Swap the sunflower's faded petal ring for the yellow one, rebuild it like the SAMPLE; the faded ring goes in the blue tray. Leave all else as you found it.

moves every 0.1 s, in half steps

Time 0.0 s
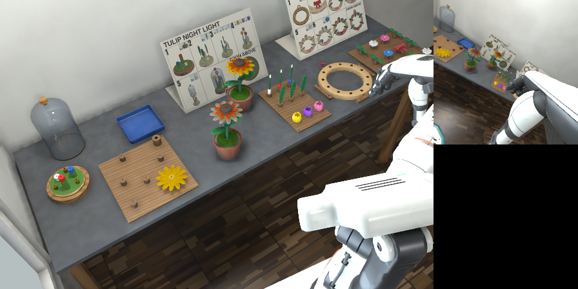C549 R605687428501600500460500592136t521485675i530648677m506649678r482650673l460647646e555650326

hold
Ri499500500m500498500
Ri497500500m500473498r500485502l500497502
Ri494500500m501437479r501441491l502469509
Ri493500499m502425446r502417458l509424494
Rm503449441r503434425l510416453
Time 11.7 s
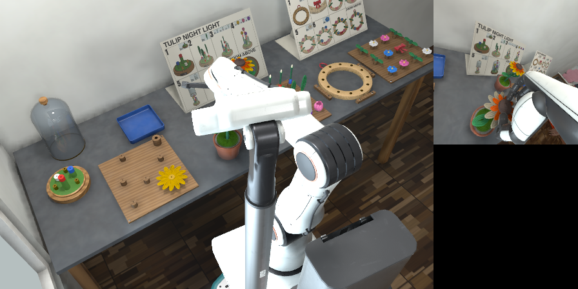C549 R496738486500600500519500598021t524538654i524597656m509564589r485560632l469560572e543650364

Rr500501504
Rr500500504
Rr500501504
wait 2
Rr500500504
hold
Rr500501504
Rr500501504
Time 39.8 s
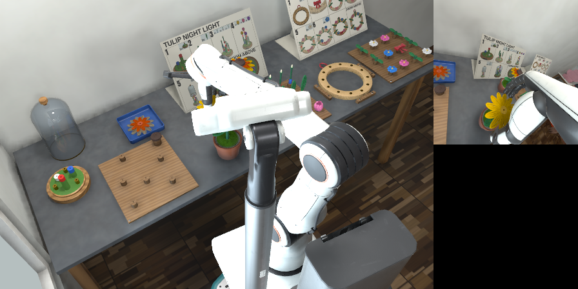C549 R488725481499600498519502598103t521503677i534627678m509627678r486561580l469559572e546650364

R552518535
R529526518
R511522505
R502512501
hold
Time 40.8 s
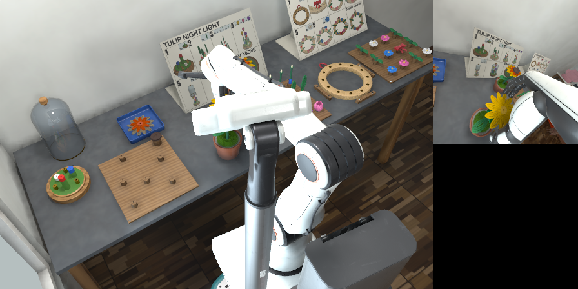C549 R495730486500600499519501598103t521503677i534627678m509627678r486561580l469559572e544650363

R500510500
R502510501
R502510501
R500508500502498501500
R501508498
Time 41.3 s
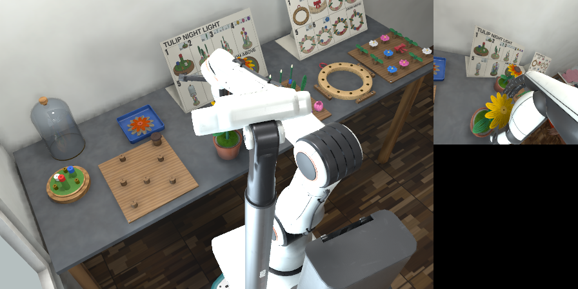C549 R495733486500600500519500598103t521503677i534627678m509627678r486561580l469559572e544650364

R501508498
R502510501
R502510501
R500510500
R500508500
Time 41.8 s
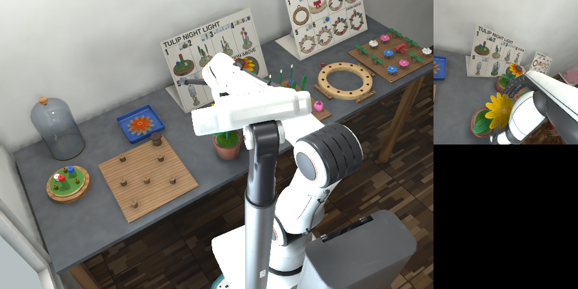C549 R495736486500600500518500598103t521503677i534627678m509627678r486561580l469559572e543650364

R501508498
R503510499
R502510501
R500506500
R500502500
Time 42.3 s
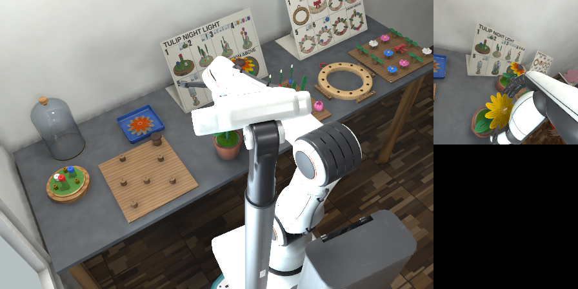C549 R495738486500600500518500598103t521503677i534627678m509627678r486561580l469559572e543650365

hold
hold
hold
Rt500507501i500496501m500498500
R501498498t499500500i500499500m500499500
Rt500499500i500501500m500501500
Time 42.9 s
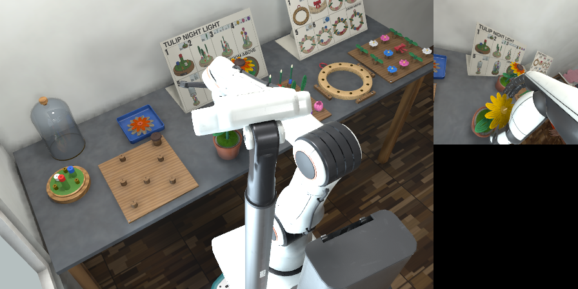C549 R495738486500600500519500598105t521502677i534628678m509628678r486561580l469559572e543650364

Rt500499500i500502500m500502500
Rt500499500i500503500m500503500
R502496501t500498500i500503500m500503500
R502486501t500496500i500506500m500506500r500500504l501498503
R500476500t500498500r500499506l501497505
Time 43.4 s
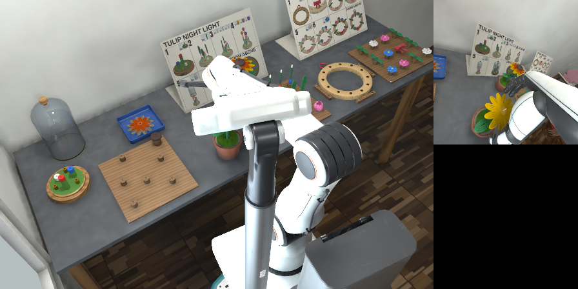C549 R495737486500600500518500598113t521498677i534633678m509633678r486561581l469559573e543650364

R501474498r500495507l501497508
R501478498r500498507
R502484501r500499507l500500504
Rl500500503
Rr500500503
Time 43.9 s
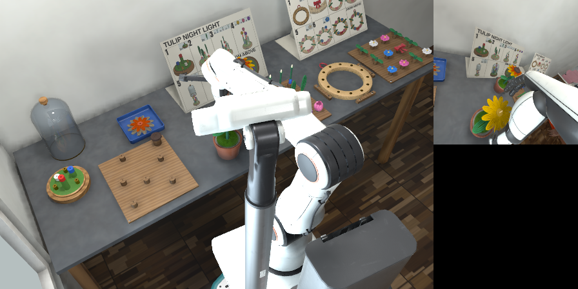C549 R495732486500600500518500598117t521497677i534636678m509635678r486557592l469556582e544650363

Rl501500502
hold
hold
R500484500t501505500i500495500m500495500
R497468501t501511500i500489500m500489500
R481462509t500511500i500488500m500488500
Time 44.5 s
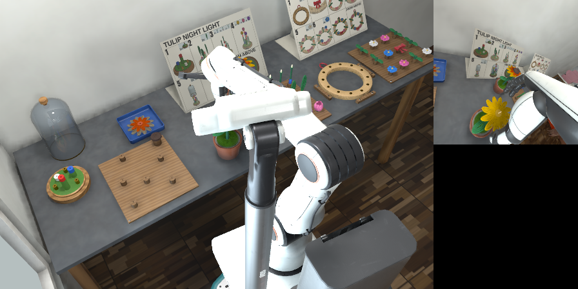C549 R495729486500600500518500598105t522503677i534630678m509630678r486557593l470556584e544650363

R460468517t500510500i500490500m500490500
R435482528t500505500i499498500m500497500r500500499
R416494535501502498500t500499500i500499500m500499500r500500501
R405502541t500499500i500499500m500499500
R402504542t500510500i500494500m500494499r500500498l500500498
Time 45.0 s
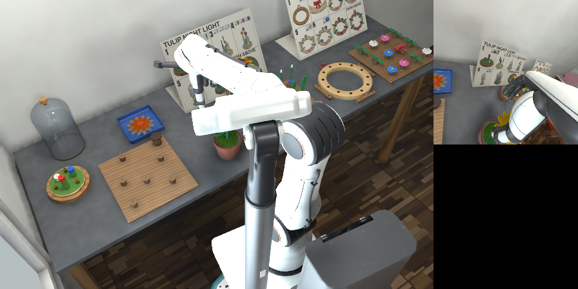C549 R476725494501600500520499598090t521510677i534621678m509621678r486557594l470556584e536648378

R405512541t500501500i500498500m500499500r499500500l500499500
R408524540501500503500t500504500i500497500m500498500r499500500
R413538538t500497500i500502500m500502501r500500501l500500501
R416548535m500501500
R422556533
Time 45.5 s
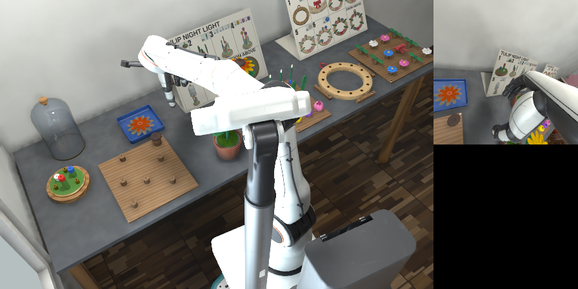C549 R451733504502600500520500598084t521514677i534619678m509619678r486557594l469555584e519651397

R426564533501502503500
R429566532
R427566531
R427564531504500502500
R429566532
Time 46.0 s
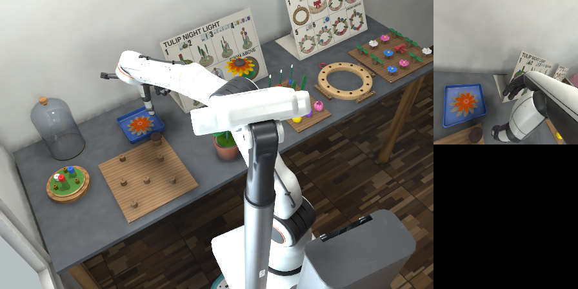C549 R430751513502600500521500598085t521514677i534620678m509619678r486557594l469555584e501660412

R429566532
R429564532
R432558529503500503500
R442554527
R459538519
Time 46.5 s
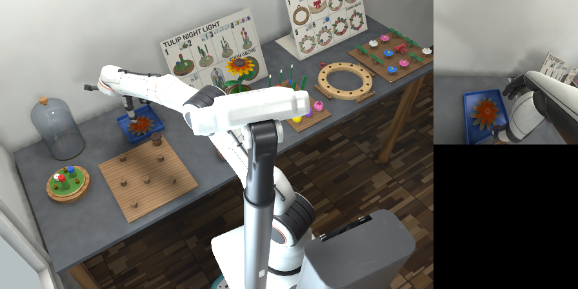C549 R411768521502600500522500598085t521514677i534620678m509619678r486557594l469555584e484676423

R475524511
R490508507
hold
hold
R503498499
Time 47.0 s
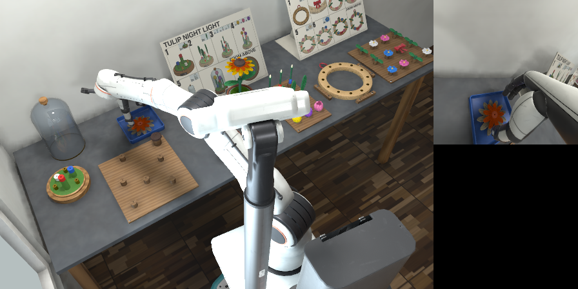C549 R407772523501600501521499598085t521514677i534620678m509619678r486557594l469555584e482680425

R503500499500502500500
R503512499
R503526497
R505542498
R505548498
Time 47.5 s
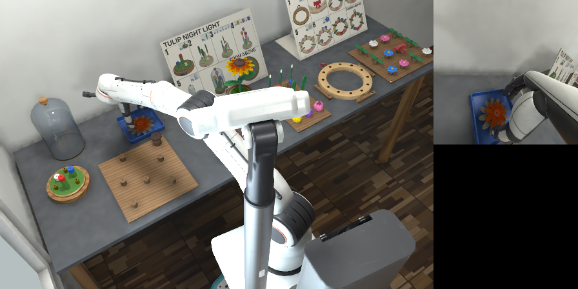C549 R408778523501600501522499597085t521514677i534620678m509619678r486557594l469555584e481682425

R504542500
R503532499
R503522499
R503514499
hold
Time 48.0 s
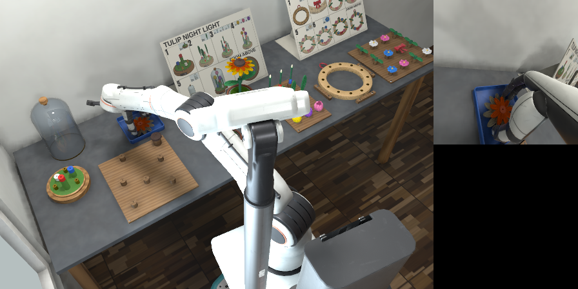C549 R408786523501600501522499597085t521514677i534620678m509619678r486557594l469555584e479684427

hold
Rt500502500i500497500m500497500
Rt500504500i500495500m500495500
hold
R503498499t500504500i500495500m500495500
Rt500504500i500495500m500496500
Rt500499500i500499500m501500500
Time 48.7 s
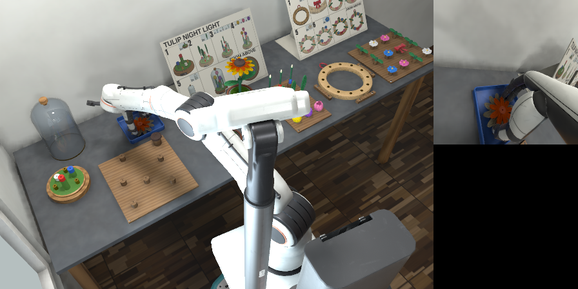C549 R408786523501600501522499597076t521516677i534614678m509613678r486557594l469555584e479684427

Rt500504500i500499500m500499500r500500498l501500499
Rr500500496l501501496
Rt500505500m500498500r500500496
Ri500498500r500500496l501501496
R502496501r500501496l500501497
R502486501m500498500l500501497
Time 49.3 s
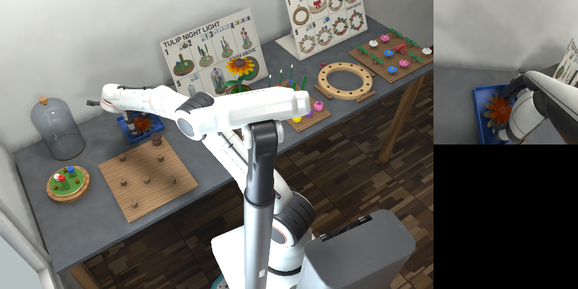C549 R408786523501600501522499597075t521517677i534614678m509613678r486557587l470557579e479684427

R503474499
R501464498r500501498
R502456496
R506442496
R517426492
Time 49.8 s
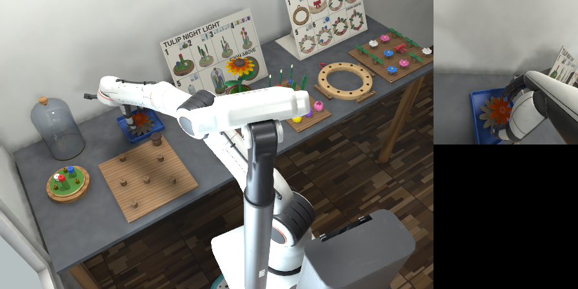C549 R408776522501600501522499597075t521517677i534614678m509613678r486559585l469558577e481681425

R540418483
R565424472
R578426467
R582428464
R582428464498500499500
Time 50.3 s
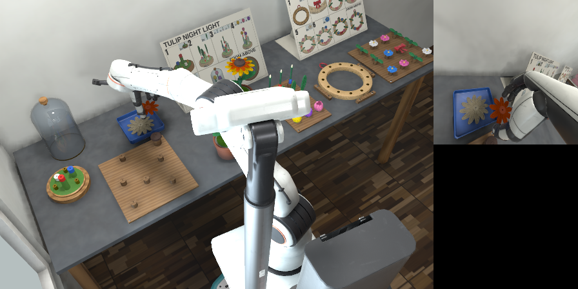C549 R424756515500600501522499597075t521517677i534614678m509613678r486559585l469558577e497664414

R582430464498498499500t501505499m500497499
R582430464
R582428464
R582428464
R584430463496500498500
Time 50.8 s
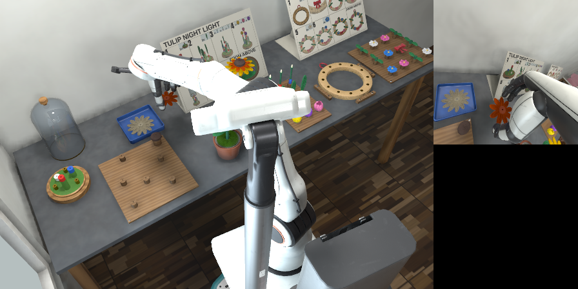C549 R446737506500600502521498598074t522518676i534614678m509613678r486559585l469558577e516652399

R590440461
R595448459498498499500
R598464458
R600476457
R603488456
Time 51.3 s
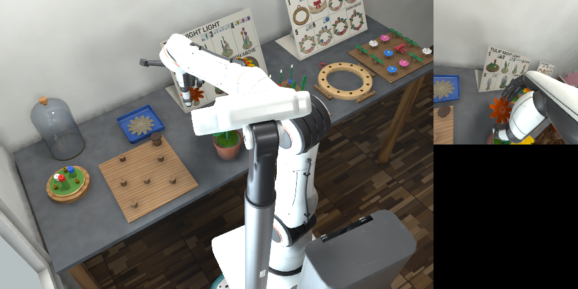C549 R471725495499600501520499598074t522518676i534614678m509613678r486559585l469558577e534648381

R604496455
R598502457
R585506462497500497500
R559514476
R532522488
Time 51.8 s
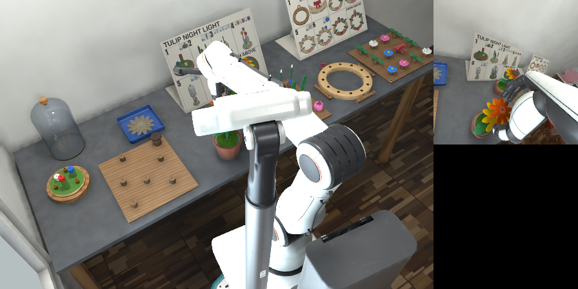C549 R494726485499600501520500598074t522518676i534614678m509613678r486559585l469558577e545651363

R513516495499500497500
hold
R502500501
hold
hold
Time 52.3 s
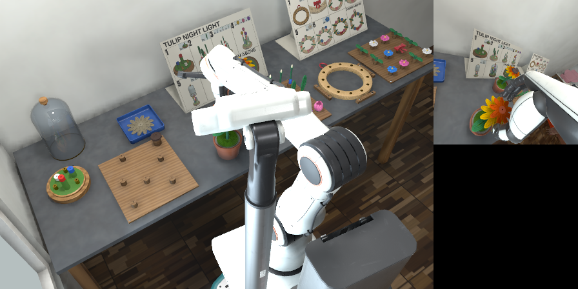C549 R495728485500600500520500598074t522518676i534614678m509613678r486559585l469558577e545651362

R501504503
R502508505
R502510505
R501508503
R502508501
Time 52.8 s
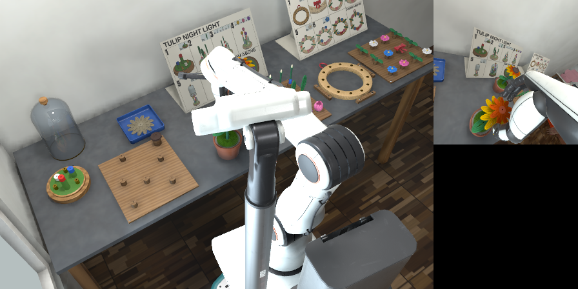C549 R495730486500600500520500598074t522518676i534614678m509613678r486559585l469558577e544650363

R502510501499498502500
R502510501
R502510501500500500500
R500510500
R500512500
